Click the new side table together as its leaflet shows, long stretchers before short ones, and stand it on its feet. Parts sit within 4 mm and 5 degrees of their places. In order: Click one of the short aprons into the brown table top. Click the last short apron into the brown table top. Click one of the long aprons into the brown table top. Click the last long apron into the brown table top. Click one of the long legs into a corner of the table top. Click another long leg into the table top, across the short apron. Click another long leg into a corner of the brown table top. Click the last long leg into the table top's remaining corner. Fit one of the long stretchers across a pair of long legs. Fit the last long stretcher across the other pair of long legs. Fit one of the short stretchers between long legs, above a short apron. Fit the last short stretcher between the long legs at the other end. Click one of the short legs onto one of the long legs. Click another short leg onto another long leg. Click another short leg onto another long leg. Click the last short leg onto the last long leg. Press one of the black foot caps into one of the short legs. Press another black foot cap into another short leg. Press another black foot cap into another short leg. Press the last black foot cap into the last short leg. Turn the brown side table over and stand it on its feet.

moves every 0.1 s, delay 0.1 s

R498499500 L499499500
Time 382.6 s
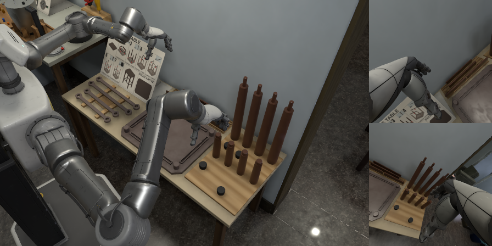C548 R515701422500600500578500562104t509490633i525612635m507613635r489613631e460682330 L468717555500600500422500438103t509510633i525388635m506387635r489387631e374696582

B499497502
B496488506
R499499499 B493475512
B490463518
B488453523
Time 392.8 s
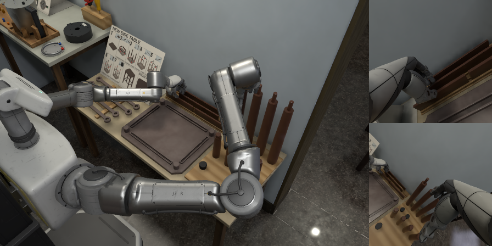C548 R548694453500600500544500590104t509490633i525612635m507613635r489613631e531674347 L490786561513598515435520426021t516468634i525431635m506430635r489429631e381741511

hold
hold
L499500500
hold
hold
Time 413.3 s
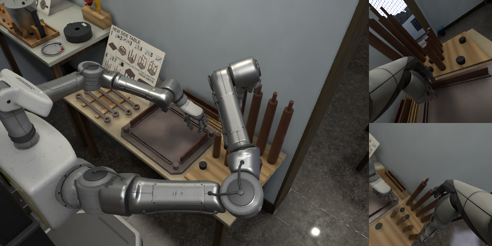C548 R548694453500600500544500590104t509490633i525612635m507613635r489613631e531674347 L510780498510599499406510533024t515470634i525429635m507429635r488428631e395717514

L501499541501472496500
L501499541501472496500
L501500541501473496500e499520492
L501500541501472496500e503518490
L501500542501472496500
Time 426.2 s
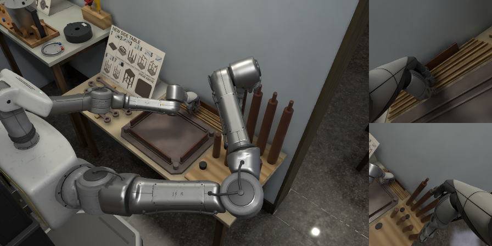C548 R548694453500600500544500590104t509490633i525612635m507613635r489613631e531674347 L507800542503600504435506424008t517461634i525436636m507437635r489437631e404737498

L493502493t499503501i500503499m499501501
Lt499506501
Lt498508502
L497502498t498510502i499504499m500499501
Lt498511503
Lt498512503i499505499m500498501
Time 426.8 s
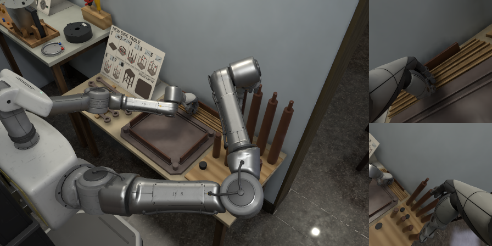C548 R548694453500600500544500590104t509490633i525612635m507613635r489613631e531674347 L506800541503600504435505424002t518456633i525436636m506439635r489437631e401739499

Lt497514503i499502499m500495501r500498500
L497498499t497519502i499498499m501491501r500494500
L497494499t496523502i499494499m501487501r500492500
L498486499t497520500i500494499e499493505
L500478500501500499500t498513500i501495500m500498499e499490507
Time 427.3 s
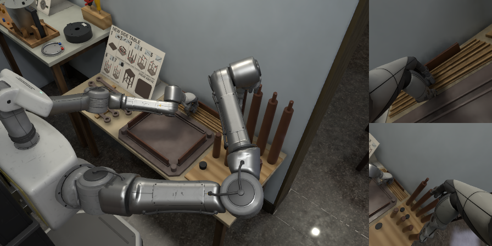C548 R548694453500600500544500590104t509490633i525612635m507613635r489613631e531674347 L506799540503600504435505424021t515470635i524434635m507430636r489431631e400738500

L506469508505500496500t500499500i501498501m500502499
L513466516509500492500t502491500
L518469521512501489500t502489499m500502500
L517480522513501489500
L512497516510500492500
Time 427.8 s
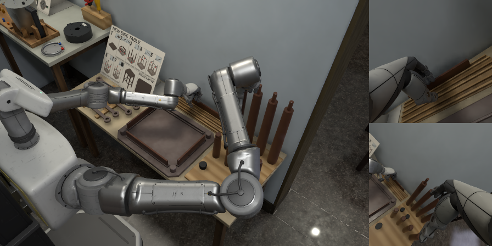C548 R548694453500600500544500590104t509490633i525612635m507613635r489613631e531674347 L511784547513598515436520426027t515473634i525429636m507429635r489428631e400734503

L506510508506500495500
L502512503
L500508501
hold
L498501499
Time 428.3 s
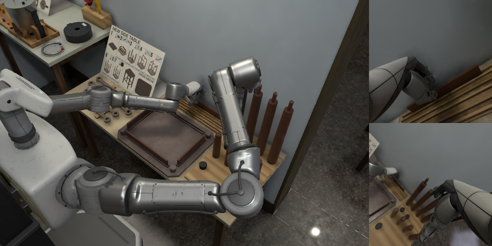C548 R548694453500600500544500590104t509490633i525612635m507613635r489613631e531674347 L516786552521595524438532429024t515470634i525429636m507430635r489428631e403736499

hold
hold
L499500500t500502500i500501500
L502506502500501499500t500498501i500505500m500504500r500503500
L504512503501502499500t500497501i500506500m500505500r500504500
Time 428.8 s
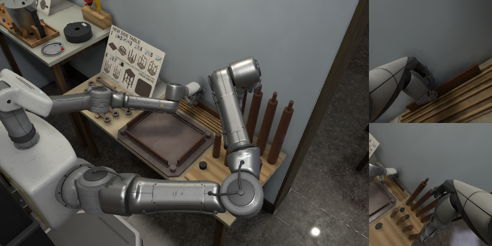C548 R548694453500600500544500590104t509490633i525612635m507613635r489613631e531674347 L516787552521595524438532429024t515470634i525430636m507430635r489428631e403737499

L504514503501502499500t501495500i500506500m500505500r500504500
L502512503500502500500t501494500i500506500m500505500r500504500
L500508502t501494500i500506500m500505500r500504500
L499506501t501495500i500506500m500504501r500504500
Lt501495500i500506500m500504501r500504500
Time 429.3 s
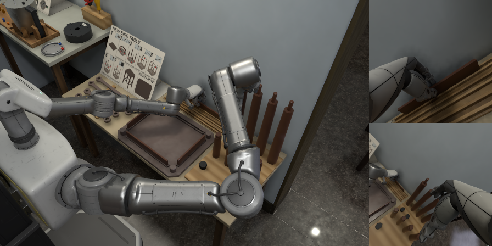C548 R548693453500600500544500590104t509490633i525612635m507613635r489613631e531674347 L518793553522594524436533431008t516464635i525439636m507440635r489435631e408737493

L498501499t500494498i499504498m500501499r500506500
Lt501485495i498509496m499504497r500508500
L498500499t503476490i497513493m499506495r500507500
Lt503475489i497514493r500504498
Lt502476490i497513494m500506497r500506497
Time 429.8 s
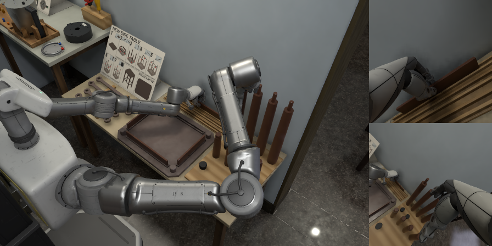C548 R548694453500600500544500590104t509490633i525612635m507613635r489613631e531674347 L518795553522595524435532431003t517461634i525442636m506441635r489441632e409737492

Lt502476490r500505498
L498497499t502476491m500505498r500503499
L498489499t502476491
L497480498t502476490r500504498
L491469492498500502500t502476490e483490523
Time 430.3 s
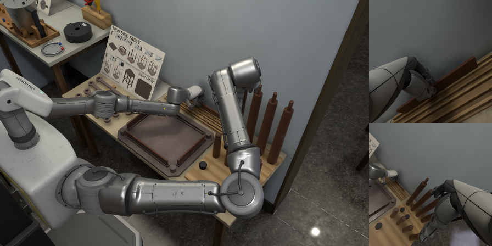C548 R548694453500600500544500590104t509490633i525612635m507613635r489613631e531674347 L518793553522595524435532431002t517461634i524442635m506442634r489442632e408737493

L484464483495500505500t502476490e477487529
L473471472492501509500t502476490r500503499e474489528
L465482463490501513500t501476490e475492523
L464490462489501514500t501477490e480494517
L468492466490501513500t501477490e487495511
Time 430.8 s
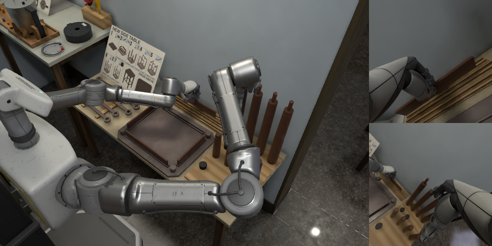C548 R548694453500600500544500590104t509490633i525612635m507613635r489613631e531674347 L507780542511598515432519429002t517461634i524442635m506442634r488443631e395733507

L475494473492501510500t501477491e492495507
L482497481494501508500t501477491
L490501489496500505500t501476491
L496503496t501476491
L498503499t501476491
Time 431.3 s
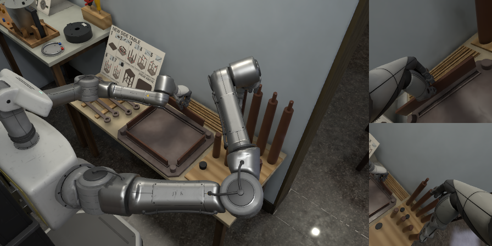C548 R548694453500600500544500590104t509490633i525612635m507613635r489613631e531674347 L495778530496600504430500428002t517461634i524442635m506442634r488443631e389732511

Lt501476490
L499500499499500500500t500476490
L499499499t500476490
Lt500477490
Lt500477490r501504498
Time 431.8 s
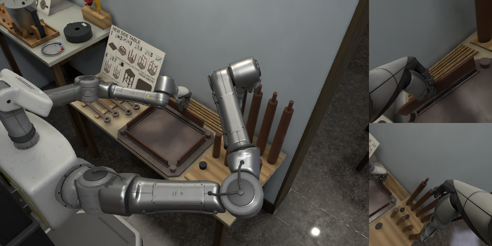C548 R548694453500600500544500590104t509490633i525612635m507613635r489613631e531674347 L495779529496600502430498428002t517461634i524442635m506442634r488443631e389732511

L499500500t500477491
L500507501499501502500t500477491
L500514501499501504500t500477490m500504498r500503499
L500514500499500504500t500476490
L500511499t500477490
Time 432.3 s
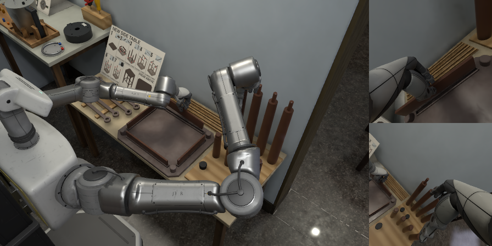C548 R548694453500600500544500590104t509490633i525612635m507613635r489613631e531674347 L495783530493600501430496429002t517461634i524442635m506442634r489443631e391733510

L499507500t500477491i498513495
L499505500501500499500t499477491
L499504500502500498500t499477490
L499503499503500498500t499477490
L499502499505501496500t499477490r500504498
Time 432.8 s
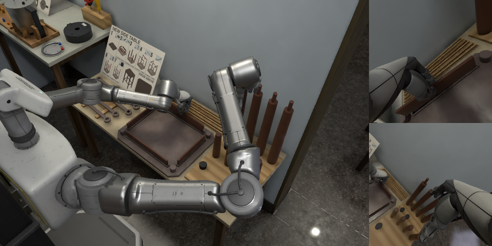C548 R548694453500600500544500590104t509490633i525612635m507613635r489613631e531674347 L495787530492600502430496429002t517461634i525442635m507442634r489443631e392735509

L499502498506501494500t499477491
L498503497506501494500t499477491
L497504496504501495500t499477491i498512495
L498503496501500495500t499477491
L498503497499500496500t499477491r500503499
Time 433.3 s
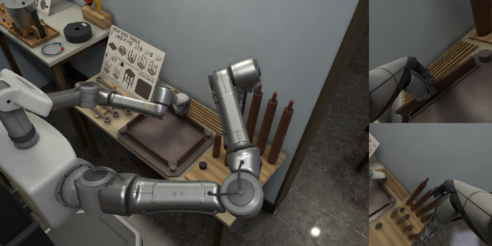C548 R548694453500600500544500590104t509490633i525612635m507613635r489613631e531674347 L496789529501599511429508430002t517461634i525442635m507442634r489443631e387739508

L498504498497500496500t499476491
L498505499497500496500t499476491
L498508501498500497500t499476491e497503500
L497510501t499477491
L497510501499500500500t499477491r500504498
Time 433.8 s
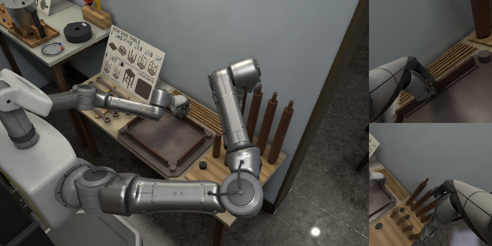C548 R548694453500600500544500590104t509490633i525612635m507613635r489613631e531674347 L495792528507599508430511429002t517461634i526442635m507442634r489443631e384742508

L497513501t499477491
Lt499477491
Lt502476490i497513494r500502499
Lt502476490
Lt502476490
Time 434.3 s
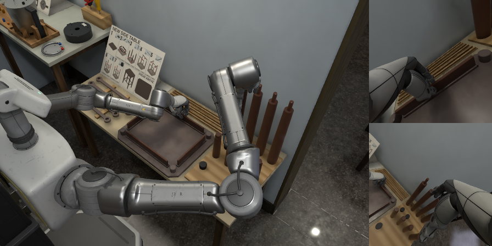C548 R548693453500600500544500590104t509490633i525612635m507613635r489613631e531675347 L495792529508599507430511430002t517461634i526442635m507442634r489443630e384742508

Lt502476490r500502500
L498505500500500500500t502476490
L498499500t502476491r500502499
L499497500t502476491m499505498r500503499
L499496500t502476491
Lt502476490
L499496500t502476490
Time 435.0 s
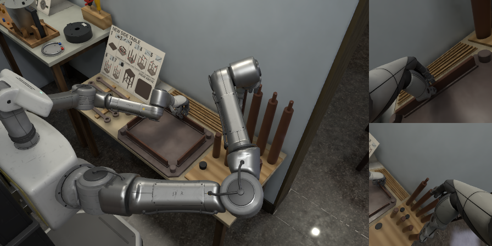C548 R548694453500600500544500590104t509490633i525612635m507613635r489613631e531675347 L495792529508599507430510429002t517461634i526442635m506442634r489443631e383742509

Lt502476490
Lt502476490
Rt500501500i500499500m500498500r500498500 Lt502482493i497510496m500504498
R498499502t501505501i500495501m500495500r500495500 L499498500t500494498i499503499m500501499r500501500
R498498504t501508500i500492500m500492500r500492500 L499499500t500501500i501500500m500499500r500499500
R498498508t502509500i500491500m500490500r500490500 L498498500i501499500
R498498511t502510500i500491500m500490500r500490500 L498495500m500499500r500499500
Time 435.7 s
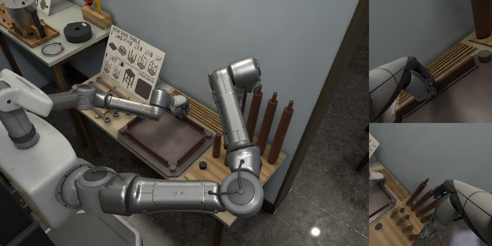C548 R548693454500600500544500590095t510495634i525606636m506607635r489608631e531674348 L495792529508599507430511429005t516463634i526441635m506441634r489442632e383742509

R497498514t502510500i500490500m500490500r500490500 L499486500t500500499i500499500m500499500r500498500
R497497516t502510500i500490500m500490500r500490500 L497476501t500502500i500497500m500497500r500497500
R497496519t501505500i500496500m500495500r500495500 L483468507t499506500i499492500m500493501r500492500
R496497522t501504500i500497500m500496500r500496500 L466466514499499501500t499509501i499489500m500489501r500487500e472484521
R495497525t500507500i500496500 L451469521t498510500i499488500m500488501r500487500e459483524
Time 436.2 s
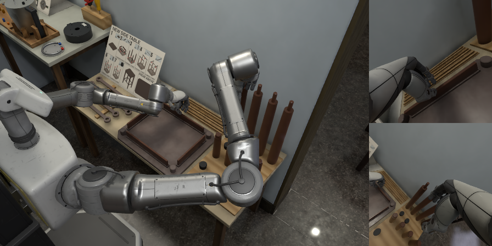C548 R548693462499600500544500590066t512510634i525592636m506592635r489592631e532675356 L493783530508599507430511429012t516465634i526436635m506437635r489437631e381739512

R496496526t500501500i500499500m500499500r500499500 L444472524498498502500i500491500m500491500r500490500e451484522
R496496526t500503500i500498500m500498500 L440475526498498502500i500495500e448484519
R497496525t500498500i500501500m500499500 L440475526498498502500e447482516
R497496524 L439475526m500499500e447478513
R497497522 L439475526498499502500e447477509
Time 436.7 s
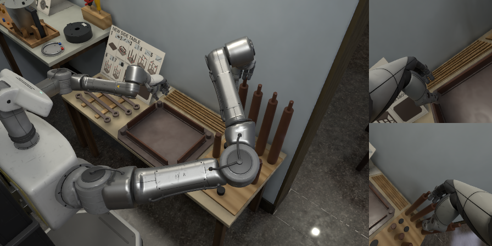C548 R547691475499600500544501590059t513514634i525589636m506589635r489591631e532675371 L465768543506600505432508427035t514475634i525423635m506424635r489423632e355731523

R496497520 L439474527498498502500e449475506
R497497518 L439475526498498502500
R498497516 L440474526498498502500
R498498514 L440474526498498502500
R498499511 L440474526498498502500
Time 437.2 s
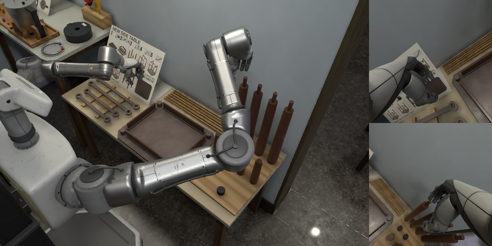C548 R546690486500600500544501590061t512513634i525590636m506589635r489591631e530675382 L433755557504600503434505425035t514476634i525423635m506424635r489423632e326717526

R499498509 L441475526498498502500
R499498507 L444475524e462467489
R499498506 L448477522499499502500e467469488
R499498504 L458481518e475475489
R500499503 L470487513499499501500
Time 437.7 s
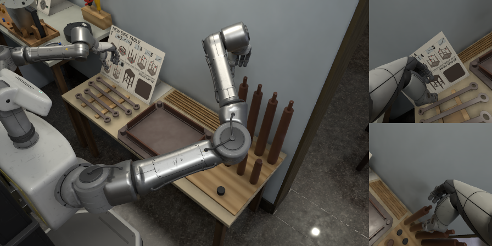C548 R545690492500600500544500590061t512513634i525590636m506589635r489591631e528674387 L403743571501600501436501423035t514476634i525423635m506424635r489423632e302700520

R500500502 L481491508
R500500501 L489495504500499501500
L495497501
hold
hold
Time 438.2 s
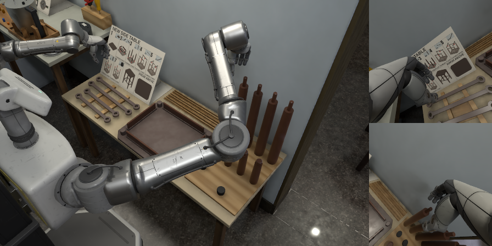C548 R545690493500600500544500590061t512513634i525590636m506589635r489591631e528674389 L394739575500600500437500422035t514476634i525423635m506424635r489423632e296695517

hold
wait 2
R501500497 L501499498
hold
R501499498 L501499498
hold
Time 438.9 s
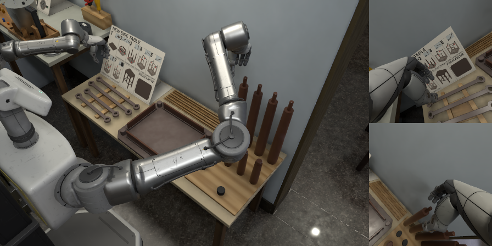C548 R545690493500600500544500590061t512513634i525590636m506589635r489591631e528674388 L394739575500600500437500422035t514476634i525423635m506424635r489423632e297695518

hold
R508502503
R517505509
R527509515
R531514518
R524518513
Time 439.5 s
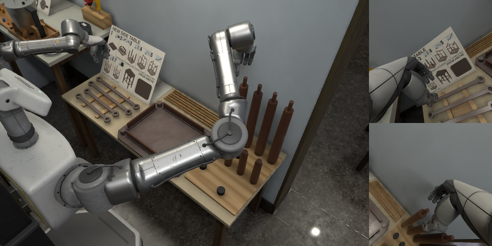C548 R552692497499600500544501590061t512513634i525590636m506589635r489591631e527675393 L394739575500600500437500422035t514476634i525423635m506424635r489423632e297695518

R513520506
R505516501
R501510499
hold
R500501498
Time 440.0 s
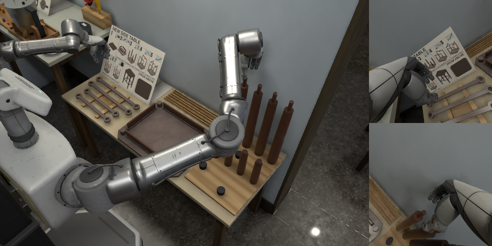C548 R559700501500600500544500590061t512513634i525590636m506589635r489591631e526679397 L394739575500600500437500422035t514476634i525423635m506424635r489423632e297695518

hold
hold
R500512499t500502500i500499500m500498500r500498500
R500525499t501505500i500495500m500495500r500495500e502513497
R500530499m500495500r500495500e503513498
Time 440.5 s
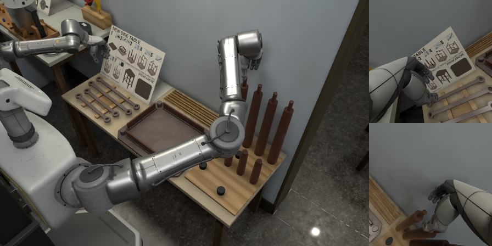C548 R559703501500600500544500590061t512513634i525590636m506589635r489590631e526681397 L394739575500600500437500422035t514476634i525423635m506424635r489423632e297695518

R500526498t501504500i500495500m500495500r500495500
R499523499t501504500i500495500m500495500r500495500
R499522499i500495500m500495500r500495500
R500517499t501503501i500495500m500495500r500495500
R500514498t500503501i500494500m500495500r500495500
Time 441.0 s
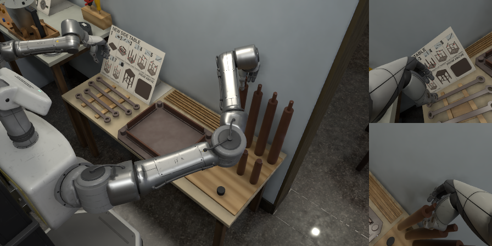C548 R559717501500600500544500590045t514520634i525581636m506580635r489582631e528687394 L394739575500600500437500422035t514476634i525423635m506424635r489423632e297694518

R500510499t501504500i500494500m500495500r500495500
R500507499t501505500i500494500m500495500r500495500
Rt501505500i500494500m500495500r500495500
R499501498t500501500i500494500m500495500r500495500
Rt501508498i500496499m500498499r500494500
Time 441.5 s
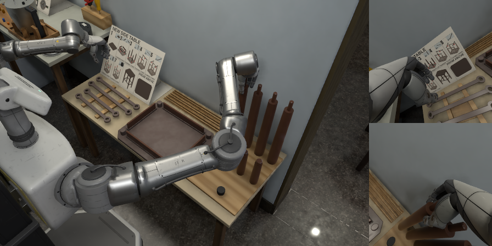C548 R559722501500600500544500590032t514524635i525573636m506573636r489573631e528690394 L394739575500600500437500422035t514476634i525423635m506424635r489423632e297694518

Rt502524493i499489496m500495497
Rt504538486i498482493m500492496
Rt504538485i497479492m500489496
R500497499t504537486i497477492m500487496r500499500
R500489499t504536486
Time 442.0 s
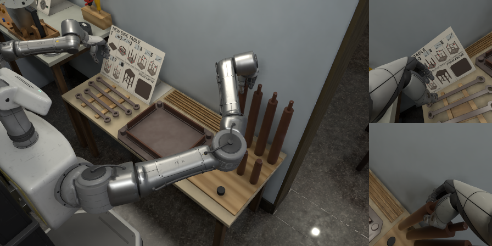C548 R559722501500600500544500590028t515528633i525572635m506573635r489568631e528691393 L394739575500600500437500422035t514476634i525423635m506424635r489423632e297694518

R499477499t504536486
R495460500t504536486
R487450503501499500500t504536486
R468460511502497499500t504536486
R450478518503495499500t504536486e494491511
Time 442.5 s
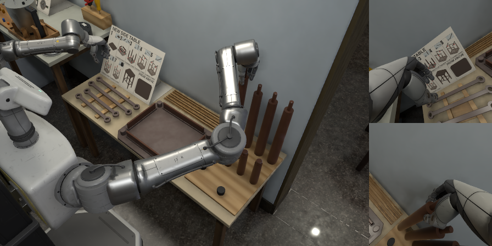C548 R557708502500600501543500590028t515528634i526572635m507573635r489567631e527684396 L394739575500600500437500422035t514476634i525423635m506424635r489423632e297694518

R441492521503494500500t504536486 L500499499
R439497521504493500500t504536486
R438499522504493500500t504536486
R438500521504493500500t504536486m499487495
R438500522504493500500t504536486e488503524
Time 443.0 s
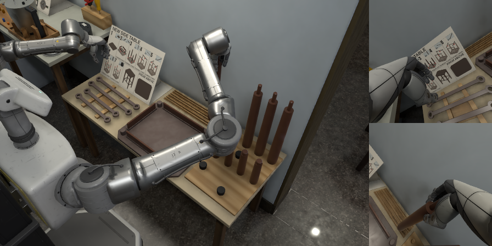C548 R528703514501600507534493594028t515528634i526572635m507573636r489567631e524683402 L394739575500600500437500422035t514476634i525423635m506424635r489423632e297695518

R438500522504493501500t504536486e486502526
R438499521504493501500t504536486e484504527
R439500521504494500500t504536486e482505528
R439500521504494500500t504536486e480504529
R440499521504493500500t504536486
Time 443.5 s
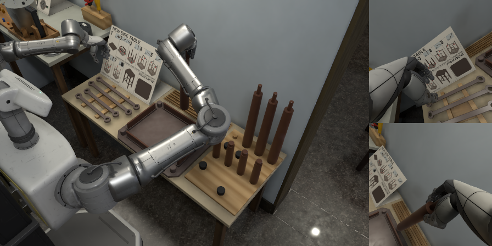C548 R495703527500599513522487597028t515528634i526572636m506573635r489567631e517684415 L394739575500600500437500422035t514476634i525423635m506424635r489423632e297695518

R443500519504493500500t504536486
R449501518504494500500t504536486
R461505513503496500500t504536486
R475510507t504536486
R489511502501499500500t504536486i496476491
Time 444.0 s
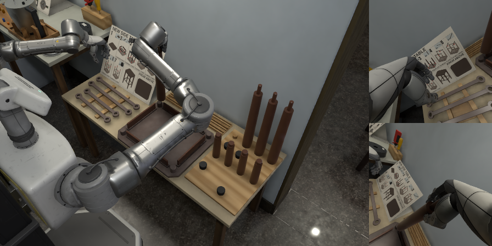C548 R467704538499598519512481598028t515528634i526572636m506573635r489567631e506686429 L394739575500600500437500422035t514476634i525423635m506424635r489423632e297695518

R498508500t504536486
R500503499t503536486
Rt503536486
R500499498t503536486m501487495
Rt503536486
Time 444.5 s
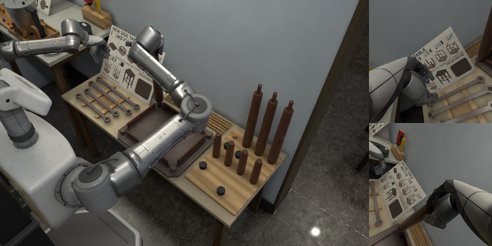C548 R464708539499598519511481598028t515528634i524572635m506573635r489567631e505689430 L394739575500600500437500422035t514476634i525423635m506424635r489423632e297695518

Rt503536486
Rt503536486
R500498498501500500500t503536486
R500498497503500500500t503536486
R500503496503500500500t503536486
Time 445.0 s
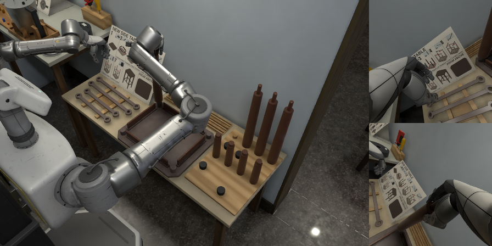C548 R464708539499598520511480597028t515528634i524572635m507573635r489567631e505689430 L394739575500600500437500422035t514476634i525423635m506424635r489423632e297695518

R501512496t503536486
R501516496t503536486e502509499
R500514497t503536486e501508499
R500509500t503536486e499505501
R500504503t503536486
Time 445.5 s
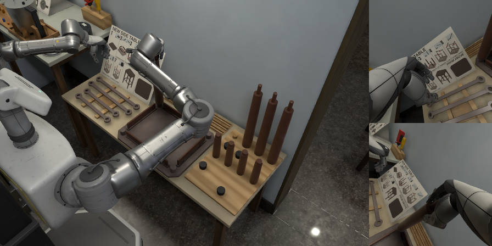C548 R464714538499598522511478597028t515528634i524572635m507573635r489567631e507693428 L394739575500600500437500422035t514476634i525423635m506424635r489423632e297695518

R499500507t502536486
R499499508t502536486
R499499512498500499500t502536486
R499499516495500499500t502536486
R499499521493500499500t502536486
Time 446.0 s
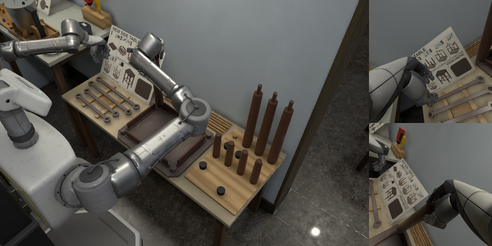C548 R464716543500598520511480597028t515528634i524572635m507573635r489567631e504693431 L394739575500600500437500422035t514476634i525423635m506424635r489423632e297695518

R498499524492500499500t502536486
R498500523492500499500t502536486
R498501519493500499500t502536486
R499505513496501499500t502536486
R500509505t502536486
